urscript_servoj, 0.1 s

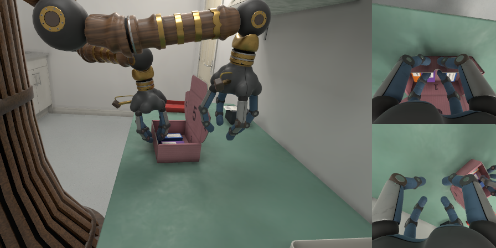R joints 20 23 -20 81 14 -105 -93, 689 -279 1042, -3 10 -99, -8 99 11, 64, tips 0 -42 179, 41 0 179, 0 41 179, -42 0 179. L joints -25 3 -19 89 -8 -84 6, 493 -80 918, 21 3 -98, -77 63 -14, 32, tips 0 26 179, 26 0 179, 0 -26 179, -26 0 179. Torso joints 690. Base. Camera 483 -849 1266, 15 92 -36, 99 -12 9
servoj([0.3547, 0.4031, -0.3473, 1.4212, 0.2451, -1.8292, -1.6256]) # right
rq_move(172) # right
set_thumb([0.000, -0.042, 0.179]) # right
set_index([0.041, 0.000, 0.179]) # right
set_middle([0.000, 0.041, 0.179]) # right
set_ring([-0.042, 0.000, 0.179]) # right
servoj([-0.4361, 0.0581, -0.3327, 1.5489, -0.1467, -1.4710, 0.1004]) # left
rq_move(214) # left
set_thumb([0.000, 0.026, 0.179]) # left
set_index([0.026, 0.000, 0.179]) # left
set_middle([0.000, -0.026, 0.179]) # left
set_ring([-0.026, 0.000, 0.179]) # left
set_torso([0.690])
set_base([0.000, 0.000, 0.0000])

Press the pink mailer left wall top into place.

set_middle([0.000, 0.042, 0.179]) # right
rq_move(225) # left
set_thumb([0.000, 0.022, 0.179]) # left
set_index([0.021, 0.000, 0.179]) # left
set_middle([0.000, -0.021, 0.179]) # left
set_ring([-0.022, 0.000, 0.179]) # left
set_base([0.000, 0.000, 0.0002])
